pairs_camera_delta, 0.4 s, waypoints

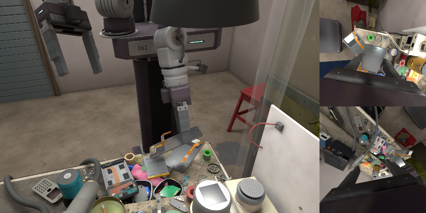R -187 -89 503, 30 95 3, 47 -18 86, 92. L 69 76 609, 16 95 28, 7 27 -96, 72. Camera 504, -4 -84 -53

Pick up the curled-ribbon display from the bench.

R: position x=+7 y=+18 z=+22 rotation rx=-0.8 ry=-30.2 rz=+0.8 grip=-4 | L: position x=+2 y=-8 z=-3 rotation rx=+5.9 ry=+41.8 rz=+11.9 grip=-10
